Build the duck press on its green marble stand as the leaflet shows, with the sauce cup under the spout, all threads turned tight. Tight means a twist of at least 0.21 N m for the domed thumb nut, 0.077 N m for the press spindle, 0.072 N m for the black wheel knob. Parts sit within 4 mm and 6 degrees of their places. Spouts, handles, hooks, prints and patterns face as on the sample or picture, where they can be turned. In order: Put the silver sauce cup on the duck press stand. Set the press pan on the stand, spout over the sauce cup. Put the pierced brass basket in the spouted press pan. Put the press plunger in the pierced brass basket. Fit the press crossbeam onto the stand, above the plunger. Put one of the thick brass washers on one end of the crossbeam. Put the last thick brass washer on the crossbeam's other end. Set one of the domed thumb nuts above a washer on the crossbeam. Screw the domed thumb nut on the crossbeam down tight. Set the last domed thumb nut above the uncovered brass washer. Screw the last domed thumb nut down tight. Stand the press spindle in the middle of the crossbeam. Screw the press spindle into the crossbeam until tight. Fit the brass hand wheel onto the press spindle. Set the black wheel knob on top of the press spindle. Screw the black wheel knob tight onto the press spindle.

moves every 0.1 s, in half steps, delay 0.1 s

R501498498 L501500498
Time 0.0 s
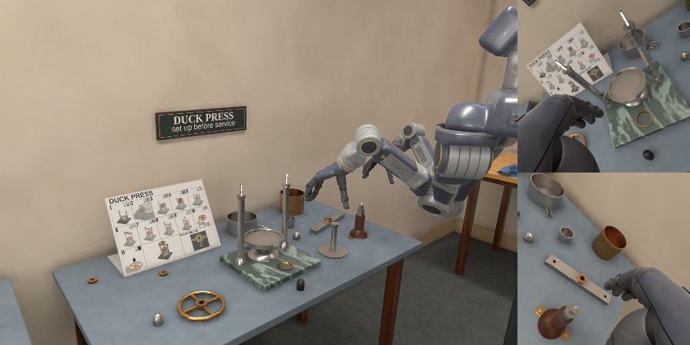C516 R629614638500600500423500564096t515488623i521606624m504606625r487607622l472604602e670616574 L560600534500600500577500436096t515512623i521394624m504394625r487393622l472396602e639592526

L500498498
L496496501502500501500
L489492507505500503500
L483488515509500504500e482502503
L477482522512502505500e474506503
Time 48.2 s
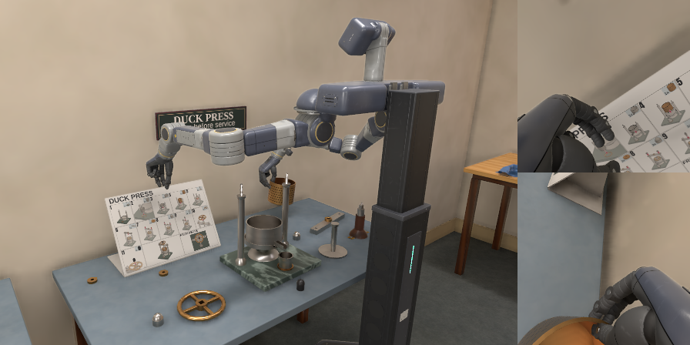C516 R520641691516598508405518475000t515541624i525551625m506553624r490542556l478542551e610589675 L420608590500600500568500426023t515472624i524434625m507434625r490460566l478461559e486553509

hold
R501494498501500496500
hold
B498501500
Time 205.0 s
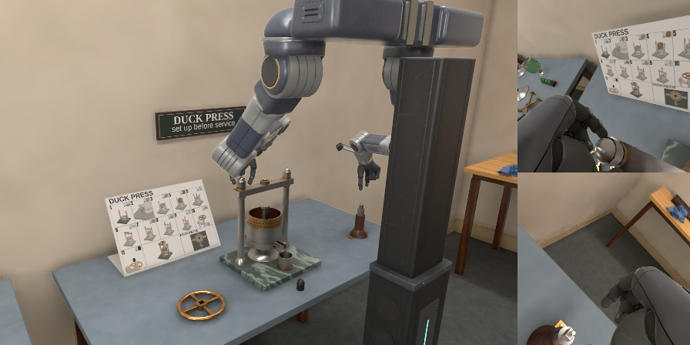C516 R618624646500600500561500579031t515515624i515579625m506544574r490540566l478539559e632567552 L492597570500600500600500504023t515480625i515427626m506456574r490460566l479461559e490557499

L501500498500502500500t500492500i500506500
L500500498500504500500t500489500
L499500496500508500500t500495500i500507500
L501500496500518500500i500503499e485498489
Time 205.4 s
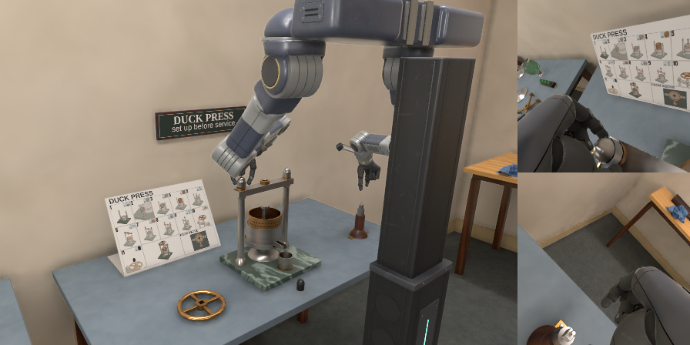C516 R618624646500600500561500579031t515515624i515579625m506544574r490540566l478539559e632567552 L492597571500600500600500503019t515476625i515429626m506456574r490460566l479461559e490557499

L499500496500552500500t500493498i501511498m500500499r500500499
L499500496500588498500t500484495i502518495m500500497r500500497l500500498
L499498496500602498500t501478493i503522493l501500497e448512418
L501498496500604500500m500500497r500500497
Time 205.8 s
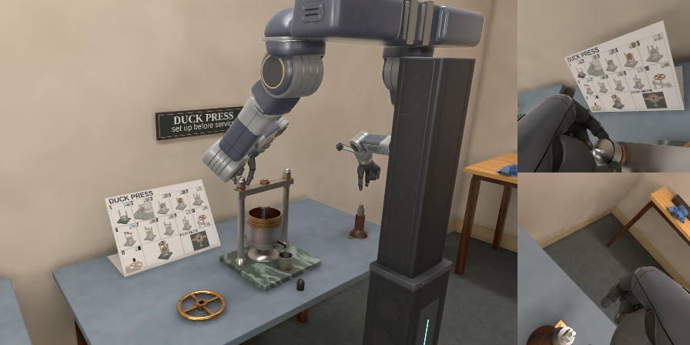C516 R618624647500600500561501579031t515515624i515579625m506544574r490540566l478539559e632567552 L492597571500600499594500465014t516473624i515433626m507456573r490460565l479461559e484559490

L499498496502604500500t501478493i504521493m500500497r500500497l501499497e447490423
L499498496502604500500m500500497r500500497
L500498498500602500500i503521493m500500497r500500497l500500498
L500498498500598498500m500500497r500500497l500500498e442448476
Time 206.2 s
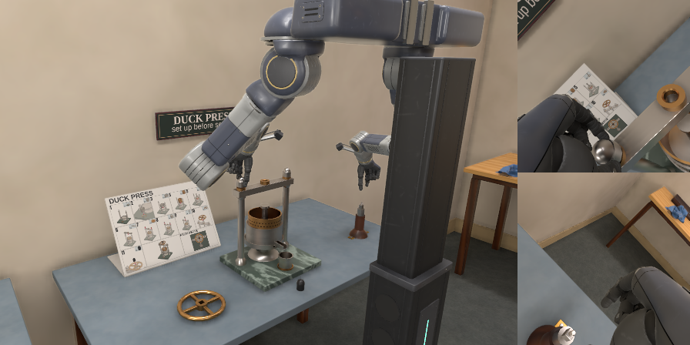C516 R618624646500600500561500579031t515515624i515579625m506544574r490540566l478539559e632566552 L492597570500600499540500408013t516472624i516433625m507456569r490460561l479461555e473557474

L498498499500592498500
L496498499501586498500m500500497r500499497l500499498
L496498499501584498500
L496498501500584500500
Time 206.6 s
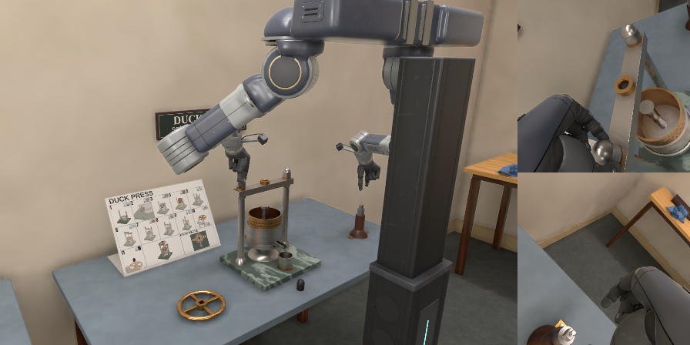C516 R618624646500600500561500579031t515515624i515579625m506544574r490540566l478539559e632566552 L492597570500600499471499404013t516473624i515434625m507456566r490460558l479460553e462546471

L497498503500584500500m500499498r499499499l500499499
L499498502500590498500
L499498502500600498500
L499498502500604498500t499478493r500498499l500499500
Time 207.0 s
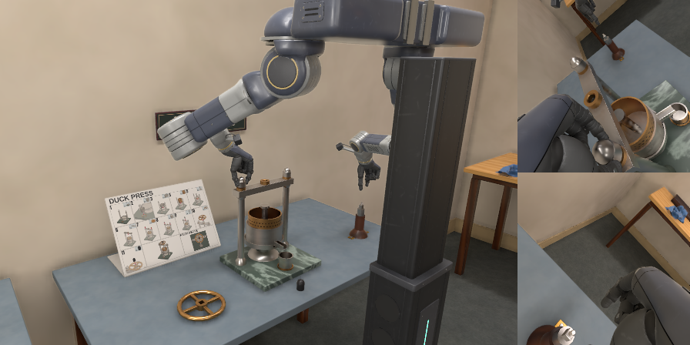C516 R618624646500600500561500579031t515515624i515579625m506544574r490540566l478539559e632566552 L492597570499600499418499442013t517473624i515434625m507455563r490458556l478459551e462541482

L500498502500604498500e545454612
L502498501500590498500
L503498503500570498500
L504496501500540500500
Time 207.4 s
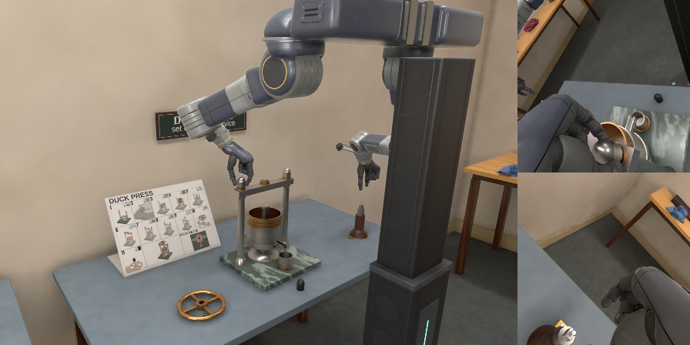C516 R618624646500600500561500579031t515515624i515579625m506544574r490540566l478539559e632567552 L491597570500600500401500513013t517473624i515433625m507455563r490457556l478458551e470533503

L504496501500514500500
Lt497478493
hold
L501498498
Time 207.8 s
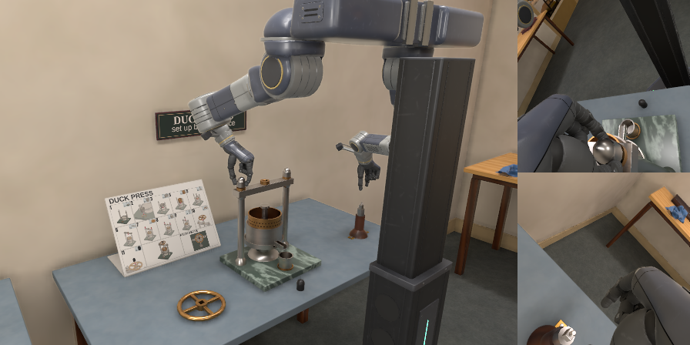C516 R618624646500600500561500579031t515515624i515579625m506544574r490540566l478539559e632567552 L491597570500600499405500531013t518473624i515433625m507455563r490457556l478458551e474531509

hold
hold
L502498500
Lt499480494
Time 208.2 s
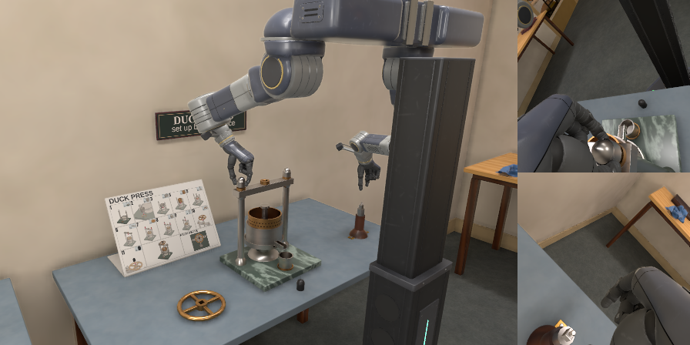C516 R618624646500600500561500579031t515515624i515579625m506544574r490540566l478539559e632567552 L491597570500600499405500531013t516473624i515433625m507455563r490457556l478458551e473531508

L504498501t499490498i502510498
L505498503500496500500t500501500i500499500
L505498503500492500500t500501500i500498500
L505498503502488500500t500502500i500497500
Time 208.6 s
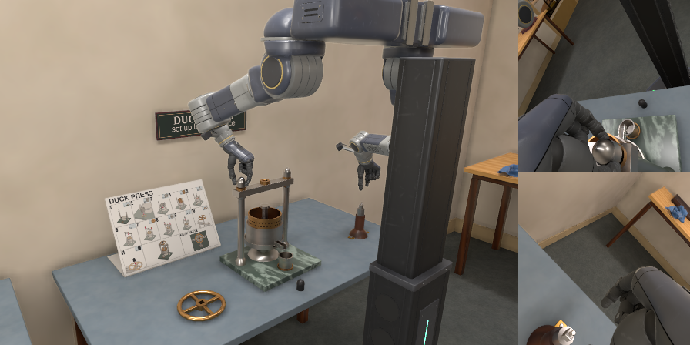C516 R618624646500600500561500579031t515515624i515579625m506544574r490540566l478539559e632567552 L491597570500600499405500530015t516474625i515433626m507455563r490457556l478458551e473531508

L504498501500462500500t499503500i499497500
L503500497500424500500t499505500i500496500m500501503r500502502l500501502
L500498494502402500500m500501507r500501504l501502503e447540398
L499496494502396500500m500502507r500502507l501502506
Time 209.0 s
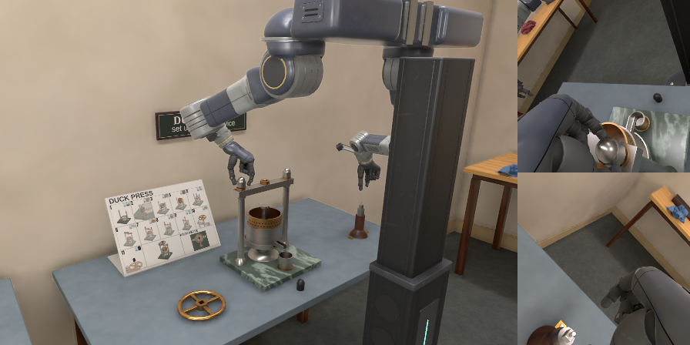C516 R618624647500600499561501579031t515515624i515579625m506544574r490540566l478539559e632567552 L492598571499600499400499499021t515478625i515428626m507456564r490457556l478458551e468536499

L499496494500398500500m499500506l500500504
L501498498500400500500m499500505r500500504l500500503e484528422
L504498499502406500500r500500502l500500502e500536434
L504498499502412500500r500500502
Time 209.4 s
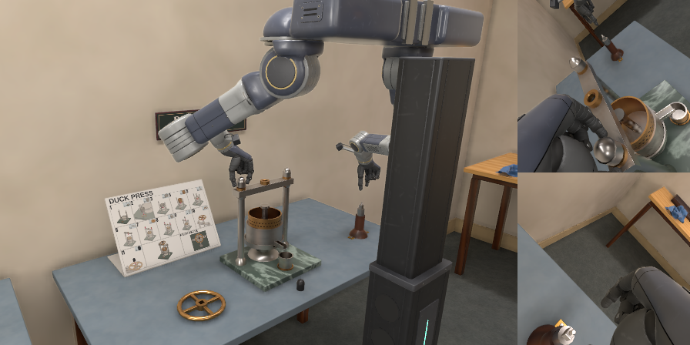C516 R618624646500600500561500579031t515515624i515579625m506544574r490540566l478539559e632567552 L491598570499600499429499429024t515480625i515426626m506457572r490459563l478460557e461543478

L504498499502414500500e521536468
L502498500500414500500t500499500l501500501
L500498498500414500500i500501500r500501501
L500498498500408500500
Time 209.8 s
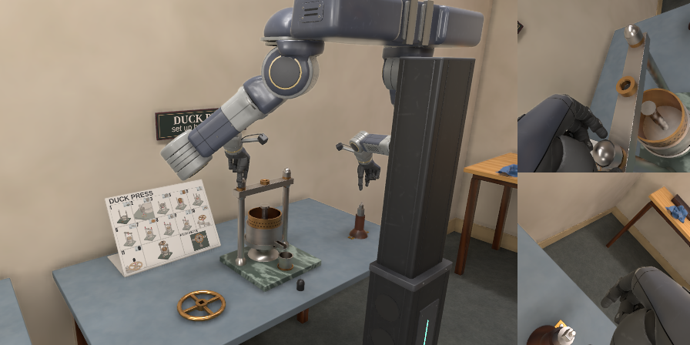C516 R618624646500600500561500579031t515515624i515579625m506544574r490540566l478539559e632566552 L492597570500600499488499401024t515480625i515426626m506457574r490459565l478460558e466552470

L500500498500400500500l500501501
L498500499499396502500e552528557
L497500497499394502500
L497502497499394502500e547498585
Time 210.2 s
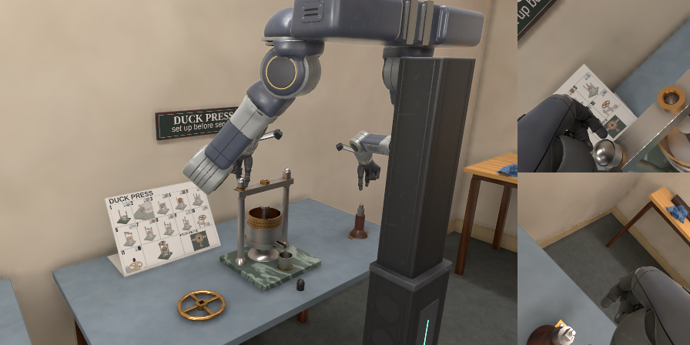C516 R618624646500600500561500579031t515515624i515579625m506544574r490540566l478539559e632567552 L492597571501600500557500418023t515479625i515426626m506457574r490460566l479461560e477561476

L499502496498394500500
L499500496498404500500
L502500493498424500500
L502498493499450502500
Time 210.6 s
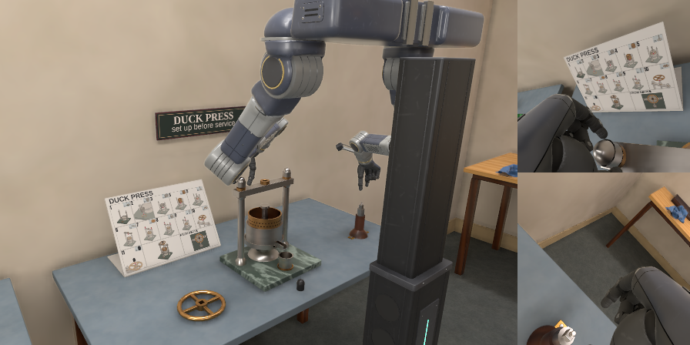C516 R618624647500600500561500579031t515515624i515579625m506544574r490540566l478539559e632567552 L491597571501600501598499482023t515479625i515426626m506457574r490460566l478461560e488560494

hold
L499500496500496500500
hold
hold
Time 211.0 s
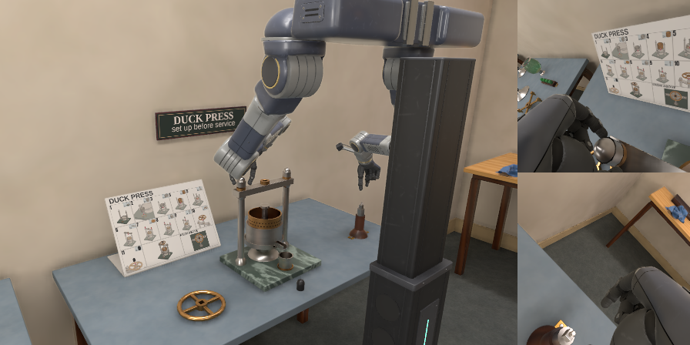C516 R618624646500600500561500579031t515515624i515579625m506544574r490540566l478539559e632567552 L492597570500600500600500504023t515479625i515426626m506457574r490460566l478461560e491558499

hold
L500498498500502500500t500495500i500505500
L500498498500506500500t500492500i500509500
L500498498500510500500t500493499i500507499l500500499e489494499
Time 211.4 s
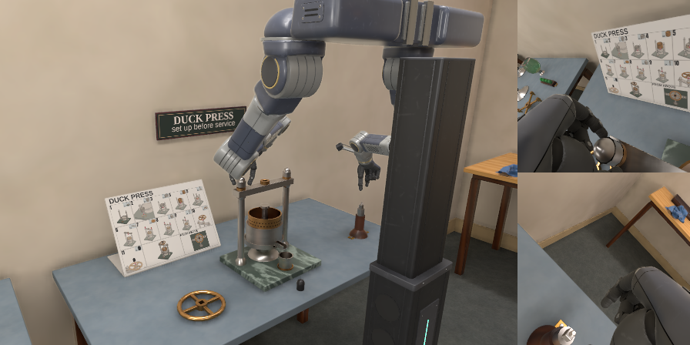C516 R618624646500600500561500579031t515515624i515579625m506544574r490540566l478539559e632567552 L492597570500600500600500504021t515478625i515427626m506457574r490460566l478461560e491558499

L499498496500518498500t501487497i502513497m500500497r500500497l501500498
L499498496500550498500t502482494i503520493l501500497
L501498498500586500500t502481494i503520494m501500497r500500497
L501498498502602500500t501486496i501515496m501500497r500500497l501499497e450514418
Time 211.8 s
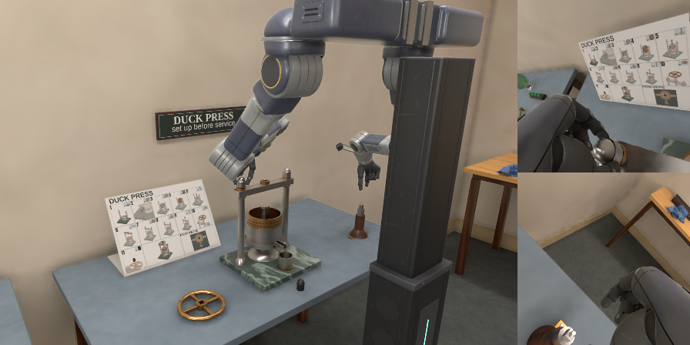C516 R618624646500600500561500579031t515515624i515579625m506544574r490540566l478539559e632567552 L491597571501600499599499483013t515472624i516432625m506457572r490460564l479461558e488559494

L501498496502604500500t501488497i501512497m500500497r500500497
L501498498500604500500t502491498i501510498m500500497r500500497l500500498e451496424
L500498498500606500500t501488497i501512497m500500497r500500497l500500498
L500498498500604500500t502486496i502514496m500500497l500500498
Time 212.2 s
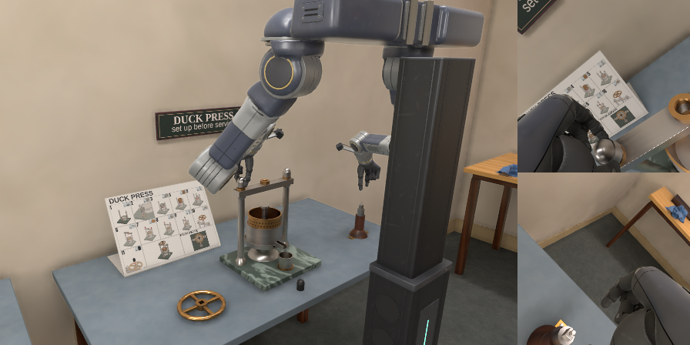C516 R618624646500600500561500579031t515515624i515579625m506544574r490540566l478539559e632567552 L492598570500600499557499418013t515472624i515432625m506457568r490460560l479460555e477561477

L500498498501600498500t502487497i502513497m500500497r500499498l500499498e442452476
L500498498501594498500t502485496i503515496r500499498l500499498
L500498498500590500500t502482495i503517495m500499498
L500500500500588500500t501480494i502519494r499499499l500499499
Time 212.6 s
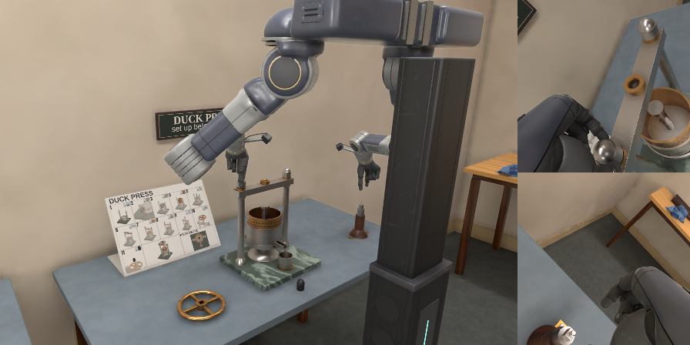C516 R618624646500600500561500579031t515515624i515579625m506544574r490540566l478539559e632567552 L492597570500600499485499401013t516473624i515433625m507457564r490459558l479460552e466552470

L500500500500588498500t501479494i502520494m500499499
L500498500500590498500t501479493m500499499r500498499l500499499
L500498500500596498500
L500500500500602498500
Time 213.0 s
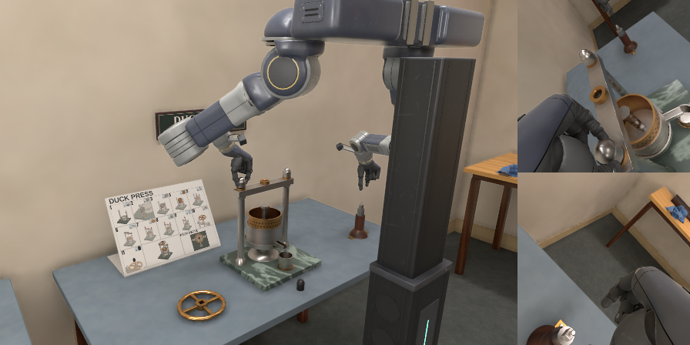C516 R618624646500600500561500579031t515515624i515579625m506544574r490540566l478539559e632567552 L491597570499600499427499432013t516472624i515433625m507456563r490458556l478459551e462544479

L502500500500606498500
L502498500500602500500e547450610
L504498499500584500500
L504498499500562498500t499480494
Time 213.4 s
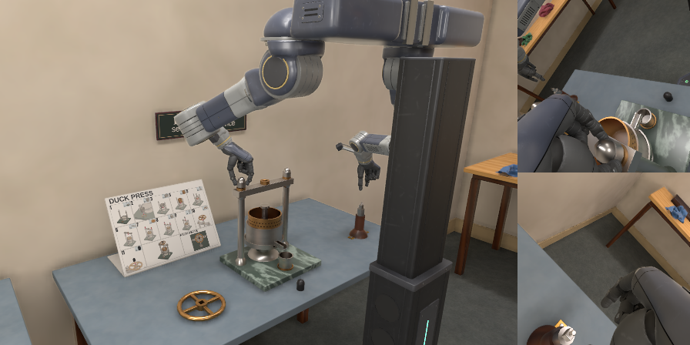C516 R618624646500600500561500579031t515515624i515579625m506544574r490540566l478539559e632566552 L491597570500600500400500493013t517472624i515433625m507455563r490457556l478458551e468535500

L504498499498534500500
hold
L503498497500502500500t497481493i504521493
hold
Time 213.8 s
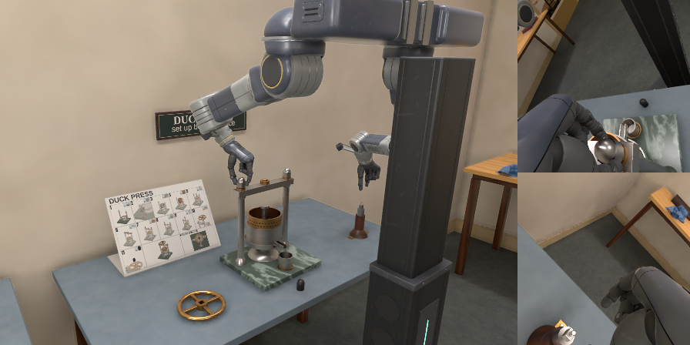C516 R618624646500600500561500579031t515515624i515579625m506544574r490540566l478539559e632566552 L491597570500600500405500531013t518472624i515433625m507455563r490457556l478458551e474531509

hold
L501498498500500500500
hold
L501498498
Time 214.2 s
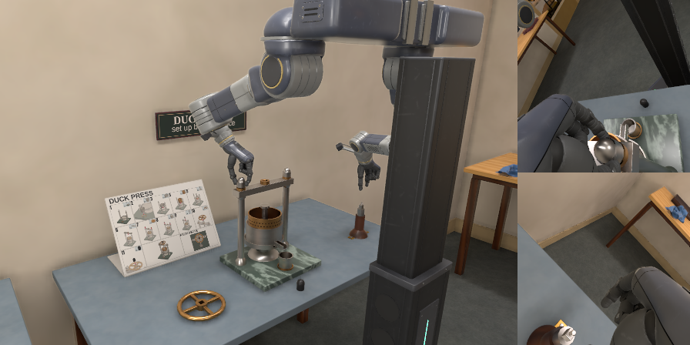C516 R618624646500600500561500579031t515515624i515579625m506544574r490540566l478539559e632566552 L491597570501600501405501531013t516471624i516432625m507455563r490457556l478458551e474532508

hold
Lt500485496i501517495
L504498499498498500500t500494499i500507499
L504498499499496502500t500501500i500499500
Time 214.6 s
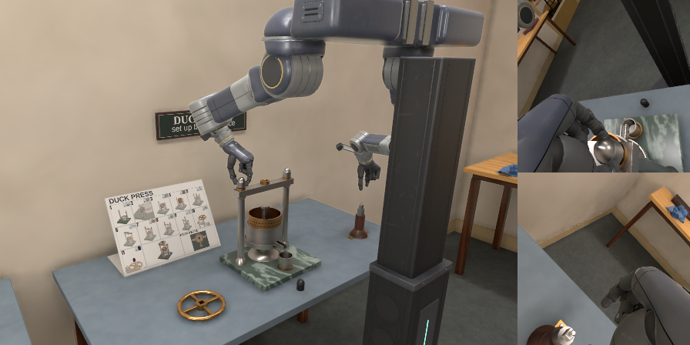C516 R618624646500600500561500579031t515515624i515579625m506544574r490540566l478539559e632566552 L491597570501600501405501531013t515472624i516432625m507455563r490457556l478458551e474532508

L504498499499492502500t500502500i501498500
L504500499498484500500t500503500i501497500
L503500497498452500500t499504500i500496500
L502500493500418500500i500497500e449538414
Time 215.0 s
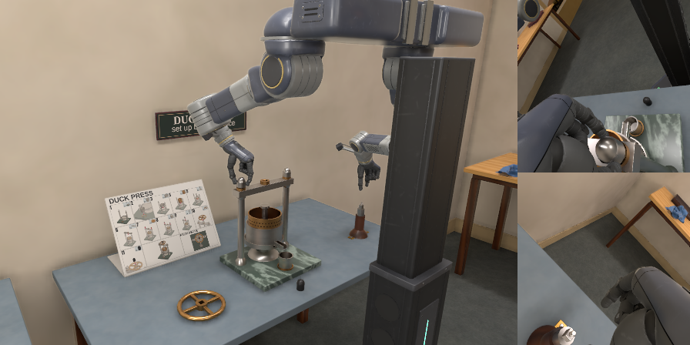C516 R618624646500600500561500579031t515515624i515579625m506544574r490540566l478539559e632566552 L491597571500600500403500526016t516474624i516430626m507455563r490457556l478458551e473532507

L500498492500400500500i500499500
L500498492500396500500t500502500i499500500m500501505r500500503l500501504
L503498495500396500500t500502500m500501506r500501504l500501503e480540406
L503498497500398500500m500500506r500502507l501502506e500544419
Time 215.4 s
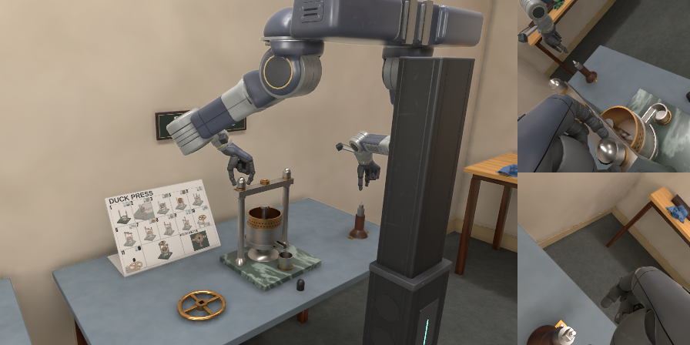C516 R618624646500600500561500579031t515515624i515579625m506544574r490540566l478539559e632567552 L491598570500600499411499455021t515477624i516427626m507455564r490457557l478459551e464542486

L504498499502404500500m500500506l500500503
L504498501502410500500m500500505r499500503l500500503e522542455
L502498500500412500500m500501504r500500502l500500502
L501498498500410500500r500500502
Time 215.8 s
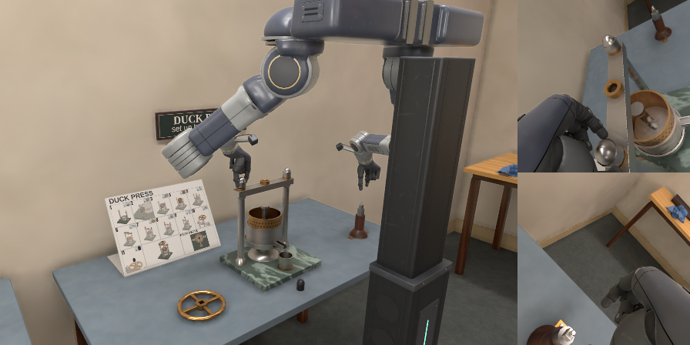C516 R618624646500600500561500579031t515515624i515579625m506544574r490540566l478539559e632566552 L492598570500600499464500407022t515479624i515427626m507456572r490459563l478460557e466551471

L499498496500408502500
L500498498499402502500r500500502l501500501
L500500498498396500500e552528549
L500502498499394502500
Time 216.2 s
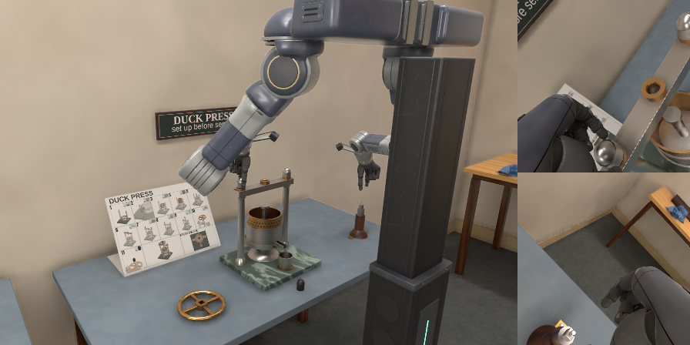C516 R618624646500600500561500579031t515515624i515579625m506544574r490540566l478539559e632566552 L492597570501600500533499406022t515479624i515427626m507457574r490459565l478460558e476561472

L497502497499394502500l500501501e543498580
L499500496499394502500
L499500496499398502500
L501500496498416500500
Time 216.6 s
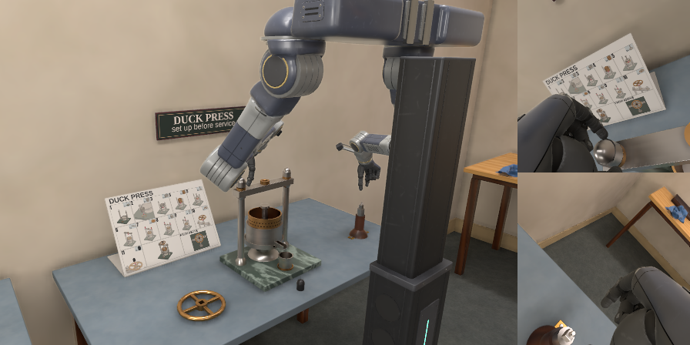C516 R618624646500600500561500579031t515515624i515579625m506544574r490540566l478539559e632566552 L491597571501600500591499458022t515479624i515427626m507457574r490459566l479461560e486562487

L501498496498440500500e524480554
L501498496498468500500
hold
hold
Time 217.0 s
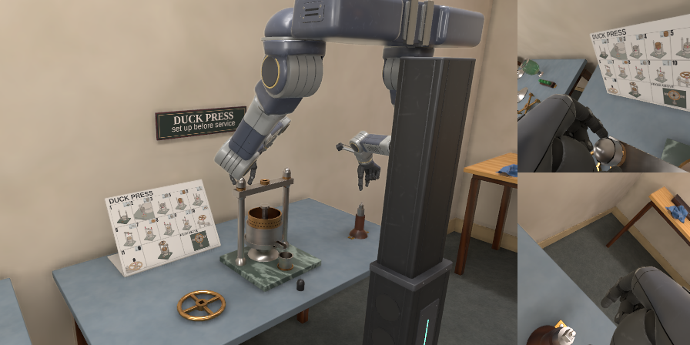C516 R618624647500600500561500579031t515515624i515579625m506544574r490540566l478539559e632567552 L492597571500600499600500504022t515479624i515427626m507457574r490459566l479461560e492559499

hold
hold
Li500502500
L499500496502502501500t500492501i500506500
L499502496502506501500t500490501
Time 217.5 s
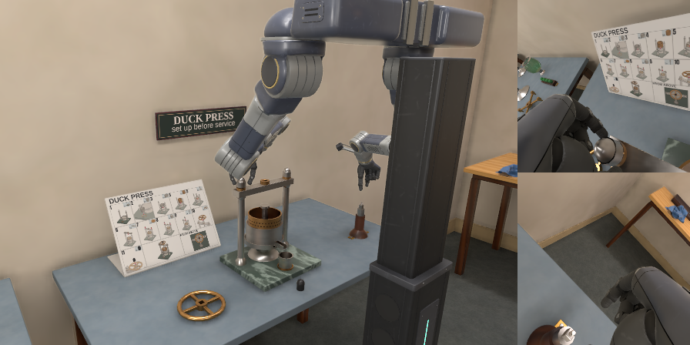C516 R618624646500600500561500579031t515515624i515579625m506544574r490540566l478539559e632567552 L492597571500600499600500504022t515479624i515427626m507457574r490459566l479461560e492558499

L499500496502508500500t500494500i500506499
L499498496502518500500t500499499i500503499
L499500496500552500500t500492497i501511497m500500499r500500499l500500499
L499500496500586500500t501483495i502517495m500500497r500500497l501500497e459518430
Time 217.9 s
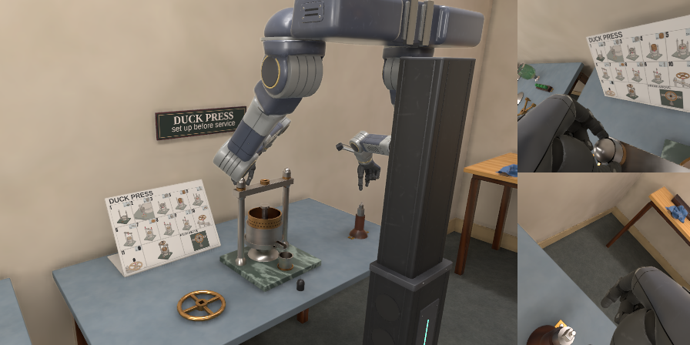C516 R618624646500600500561500579031t515515624i515579625m506544574r490540566l478539559e632567552 L492597571500600500600500499014t515473625i515431626m507457574r490459566l479461560e491560497

L499498496500602500500t501478493i503522493
L501498496500604500500t502478493m500500497r500500497l501499497e458508416
L501498498500604500500m500500497r500500497l501500497
L500498498500606500500m500500497l500500498e451486438
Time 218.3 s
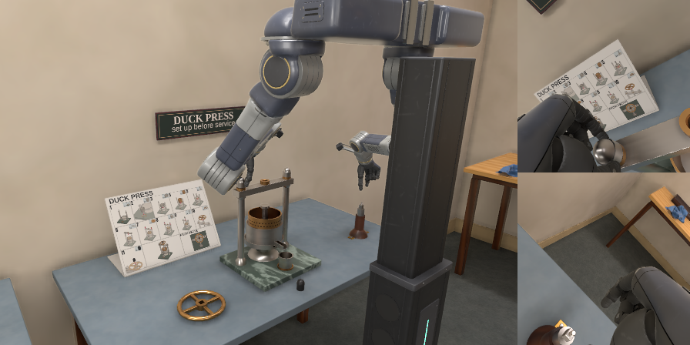C516 R618624646500600500561500579031t515515624i515579625m506544574r490540566l478539559e632566552 L491598570500600500579500439012t515472624i515433625m507457571r490459564l479461557e482563480

L500498498502604500500m500500497r500500497l500500498
L500498498502600500500e438454475
L500498498500594500500m500500497r500500497l500499498
L500498498500590500500
